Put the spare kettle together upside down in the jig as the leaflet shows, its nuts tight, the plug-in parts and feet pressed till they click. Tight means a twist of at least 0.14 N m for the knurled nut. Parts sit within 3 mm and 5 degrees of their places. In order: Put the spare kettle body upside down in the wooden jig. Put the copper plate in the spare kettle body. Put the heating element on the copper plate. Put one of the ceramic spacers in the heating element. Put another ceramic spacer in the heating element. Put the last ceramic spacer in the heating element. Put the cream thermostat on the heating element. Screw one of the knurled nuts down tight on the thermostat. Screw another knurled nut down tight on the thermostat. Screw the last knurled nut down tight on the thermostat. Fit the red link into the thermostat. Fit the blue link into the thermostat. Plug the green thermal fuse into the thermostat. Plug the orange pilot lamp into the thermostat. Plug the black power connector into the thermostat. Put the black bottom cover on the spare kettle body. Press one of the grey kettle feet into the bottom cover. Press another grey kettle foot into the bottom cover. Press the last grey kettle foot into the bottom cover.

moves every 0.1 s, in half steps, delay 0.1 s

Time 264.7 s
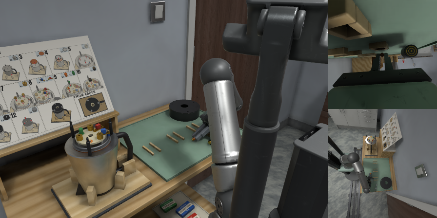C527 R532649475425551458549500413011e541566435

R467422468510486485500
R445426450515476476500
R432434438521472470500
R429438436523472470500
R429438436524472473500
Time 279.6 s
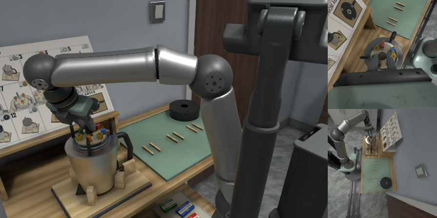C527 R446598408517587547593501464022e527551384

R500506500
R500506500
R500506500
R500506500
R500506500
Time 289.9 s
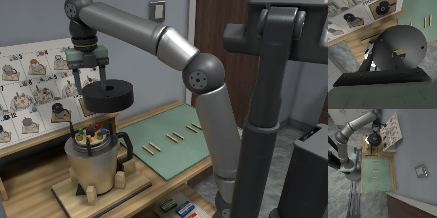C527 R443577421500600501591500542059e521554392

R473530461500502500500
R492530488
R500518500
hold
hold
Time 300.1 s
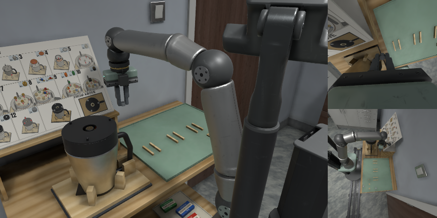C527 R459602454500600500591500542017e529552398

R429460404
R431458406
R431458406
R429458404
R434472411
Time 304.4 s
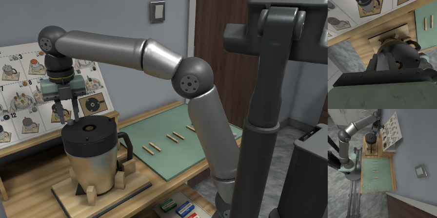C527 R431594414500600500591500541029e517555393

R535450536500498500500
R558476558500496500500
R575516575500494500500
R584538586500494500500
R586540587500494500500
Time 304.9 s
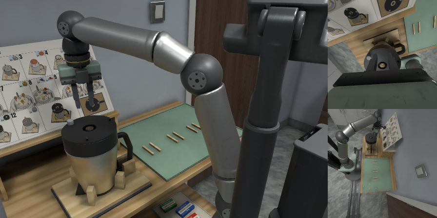C527 R445590429499600500590500544029e528552393

R590540583500494500500
R592542577500494500500
R597542571501496498500
R601542566501496498500
R605540559500494500500
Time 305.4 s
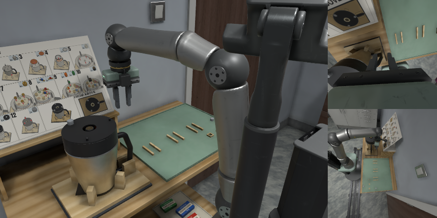C527 R474603452499600500587501549029e540549390

R607540553500494500500
R611540546501494498500
R615540539501494498500
R616540534501496498500
R617540533501496498500
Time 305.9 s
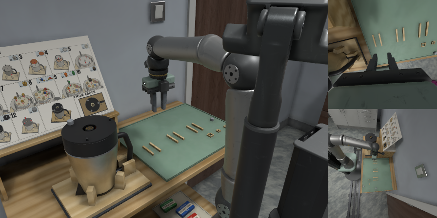C527 R502614464499600500584501554029e548548385

R617538533500494500500
R619538531500494500500
R616540531501496498500
R616540531500496497500
R617540533498494499500
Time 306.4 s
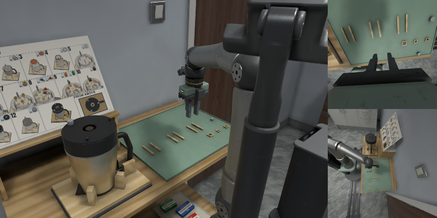C527 R535625472499600500582501558029e551548386

R619540531500494500500
R619540531501494498500
R616540531501494498500
R604546529501496498500
R590552525501496498500
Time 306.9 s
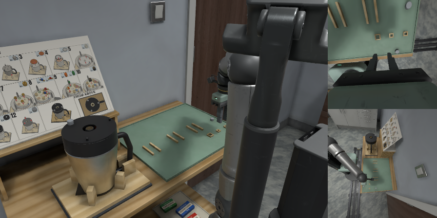C527 R568636481499600500578501562029e550550399

R555548516
R523538507
R503522503
R499508502
hold
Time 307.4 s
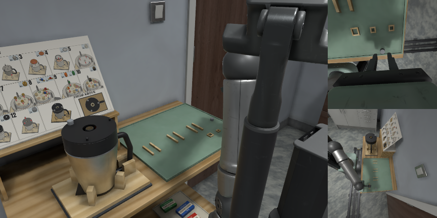C527 R578646484500600500577500564029e550552406

hold
R500508500
R500520500
R500530500
R500536500
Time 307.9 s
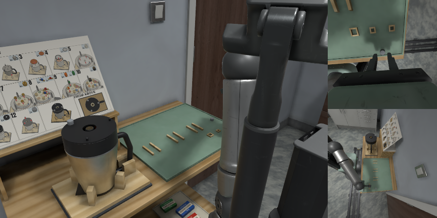C527 R578649484500600500577500564029e550552408

R499530502
R500518500
R500508500
hold
hold
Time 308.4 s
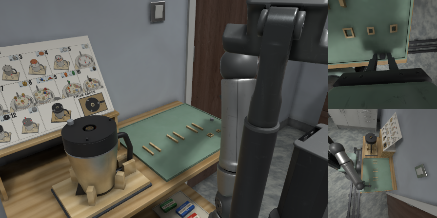C527 R578655484500600500577500564029e549553410

hold
R500500500500500500471
hold
hold
hold
R500492500
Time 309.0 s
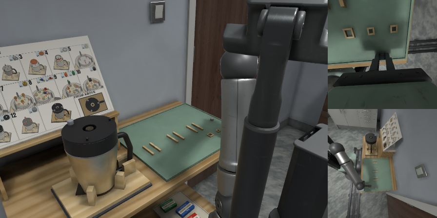C527 R578655484500600500577500564017e549553410

R500476500
R490452496
R472428489
R446418480
R418424469
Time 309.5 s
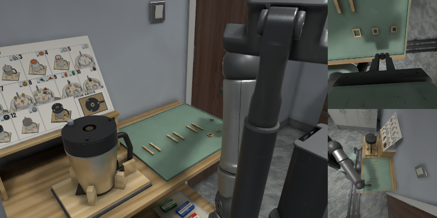C527 R571640482500600501577500563017e550550399

R401434462
R396438461
R395438462
R394436461
R395436459
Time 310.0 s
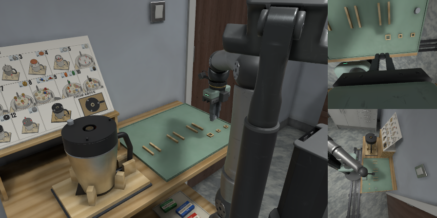C527 R546624472500600501577499563017e553548382

R396438458
R395442457
R394444451
R397446445
R399450439
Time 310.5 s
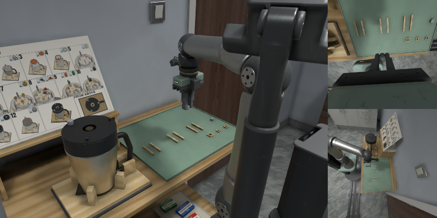C527 R514605458500600501577499563017e554548376

R399456434
R401460428
R406464422
R409468419
R410472414
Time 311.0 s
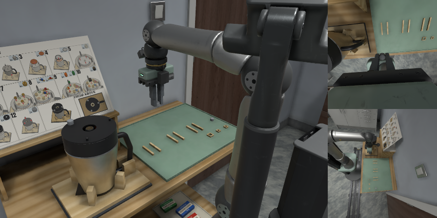C527 R490595439500600501577499563017e553548376

R413476408
R415478405
R418480405
R417482407
R418482405
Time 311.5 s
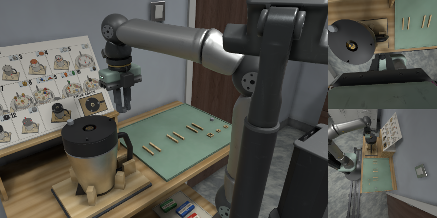C527 R466588413500600501577499563017e546548379

R421492411
R433510421
R452526445
R478534476
R494528495
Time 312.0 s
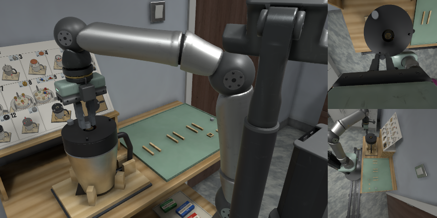C527 R448590393500600500577500564017e537549383

R500512500
hold
hold
hold
R504502495500498500500
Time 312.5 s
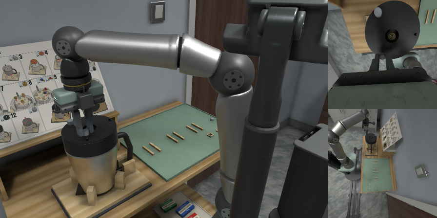C527 R448593393500600500577500563017e537549383

R507506492
R504506493
R500506497
R500506500
R500508500
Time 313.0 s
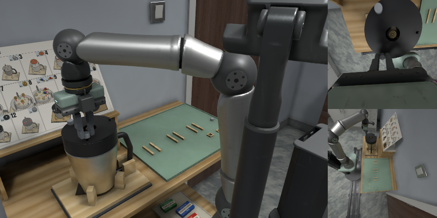C527 R449595392500600500577500564017e538549382

R500506500
R500506500
hold
hold
hold
R500506500
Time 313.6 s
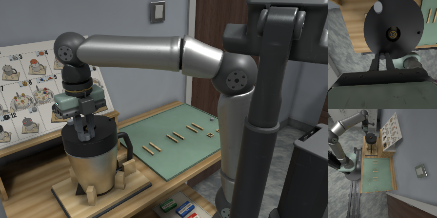C527 R449596392500600500577500564017e538549382

R500510500
R500512500
R500514500
R500516500
hold
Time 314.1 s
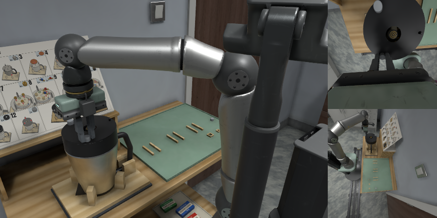C527 R449597392499600500577500564017e539549382

R500508503
R500504503
R500500500
R500496500
hold
hold
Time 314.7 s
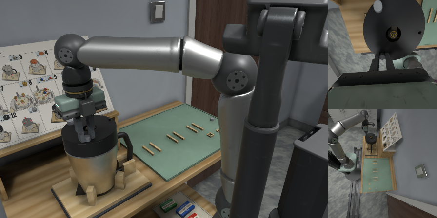C527 R449597392500600500577500564017e539549382

R500496500500500500512
hold
hold
hold
R500492500
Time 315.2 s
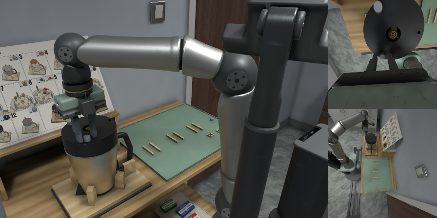C527 R449596392500600500577500564029e538549382

R500478500
R505460512
R514442530
R526452559
R539488589
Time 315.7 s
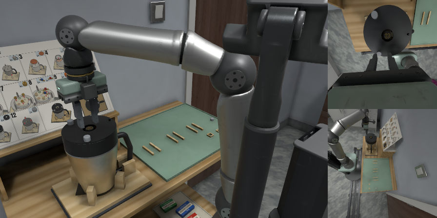C527 R453585402500600500577500564029e539549383

R549514608
R552522611
R552524611
R553524610
R556526607
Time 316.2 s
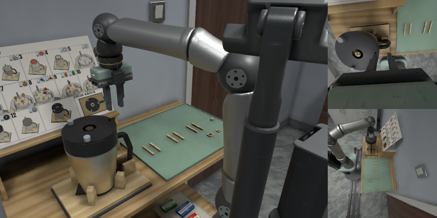C527 R468592432500600500577500564029e543548384

R559528604
R564532600
R569534597
R573536593
R576540590
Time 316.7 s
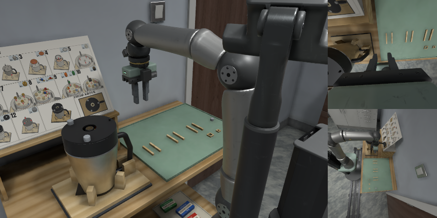C527 R485600457500600500577500564029e543549389

R580542585
R585544579
R588544576
R588546573
R588546573
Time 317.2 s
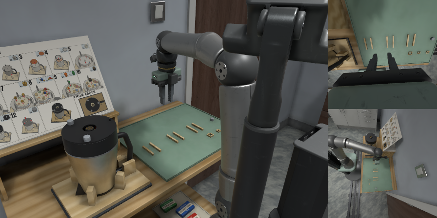C527 R509612479500600500577501564029e543550396

R589546572
R589548572
R589546572
R588546573
R589548572
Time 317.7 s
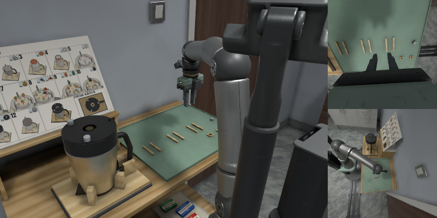C527 R533625499500600500577501564029e543553411

R590548573
R589546572
R583550566
R569556555
R547554538
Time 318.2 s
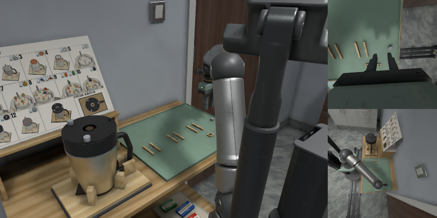C527 R556640518500600499577501564029e547562430

R521544518
R505526504
R500510500
hold
hold
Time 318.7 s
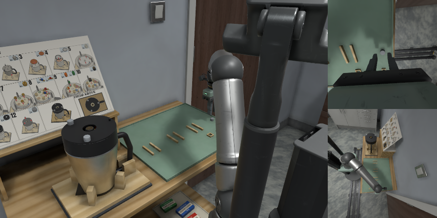C527 R559646520500600500577500564029e548565433

hold
R500510500
R500520500
R501530498
R503536497
R500532500
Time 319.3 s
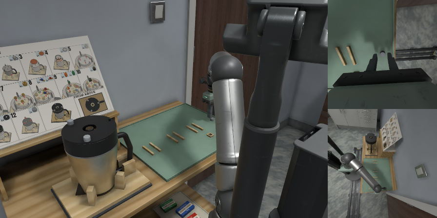C527 R560652520500600500577500564029e548566435

R500522500
R500510500
hold
hold
R500498500500502500471
hold
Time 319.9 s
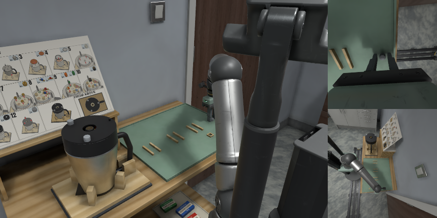C527 R560655520500600500577500564029e548566435

R500500500
hold
R500498500
R500486500
R497468497
R485444487
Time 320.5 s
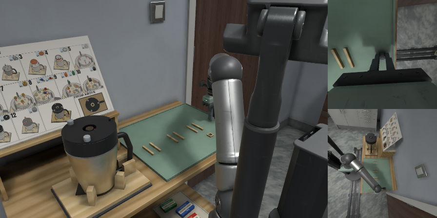C527 R559652520500600500577500563017e548565434

R470426471
R448428447
R430444429
R419452422
R419452419
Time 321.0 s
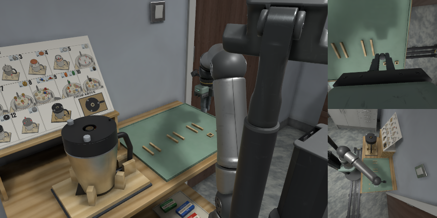C527 R544634504500600501577500563017e545555416

R419452419
R419452419
R418454421
R416454420
R418452421
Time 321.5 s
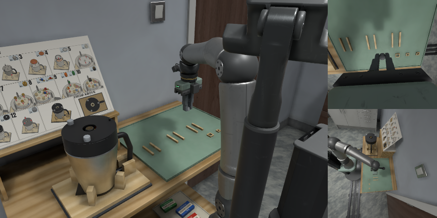C527 R521621482500600501577500563017e545549396

R419452419
R419452419
R418452421
R418454421
R418454421
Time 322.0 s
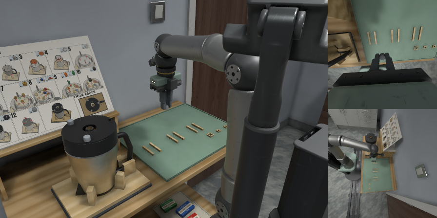C527 R498608460500600501577499563017e548548384

R419452419
R419454419
R419454419
R418454421
R418454421
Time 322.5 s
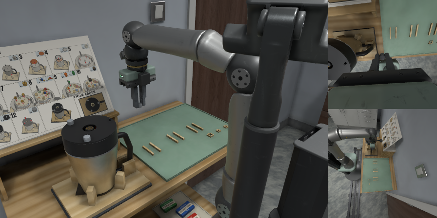C527 R475594437500600500577500563017e546548382

R419458422
R428476430
R442500442
R466518466
R488526490
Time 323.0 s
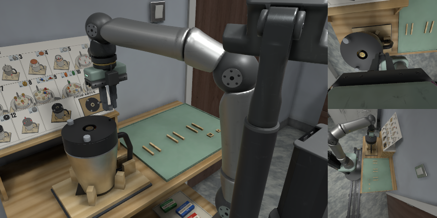C527 R458591420500600500577500563017e540549385

R498518499
R500506500
hold
hold
R505504497
R507506492500502500500
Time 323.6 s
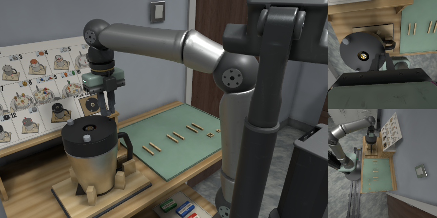C527 R458593420500600500577500563017e541549384

R505508494
R501510498
R500508500
R500508500
R500508500
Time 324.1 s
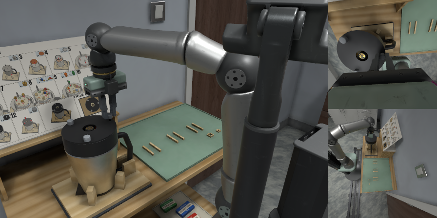C527 R459595419500600500578500563017e542548384

R500510500
hold
hold
hold
R500504500
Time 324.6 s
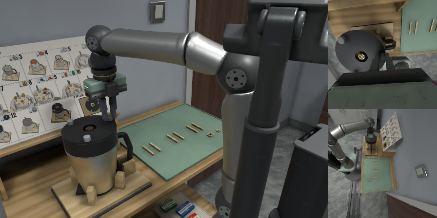C527 R459597419500600500578500563017e542548383

R500510500
R499512502
R499516502
R500518500
hold
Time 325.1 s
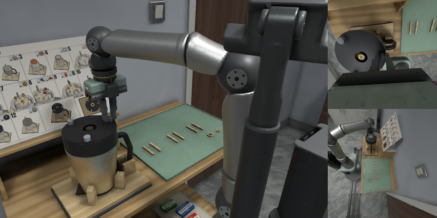C527 R459597419499600500578500563017e542548383

R499512502
R499506502
R499502502
R500498500
hold
hold
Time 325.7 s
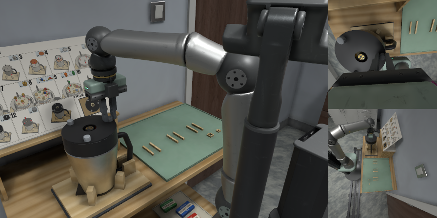C527 R459597419500600500578500563017e542549383

R500498500500500500533
hold
hold
hold
R500492500
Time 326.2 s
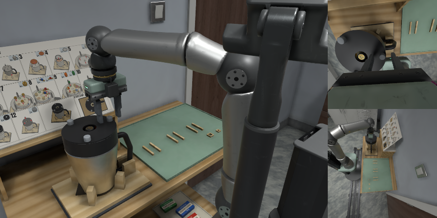C527 R459597419500600500578500563050e542548383

R500480500
R507460498
R517436493
R532424485
R545428478
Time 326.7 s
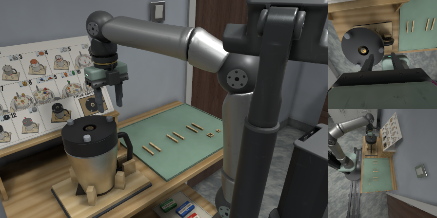C527 R464581416500600500578500563050e543548382

R545444478
R532464485
R517482493
hold
hold
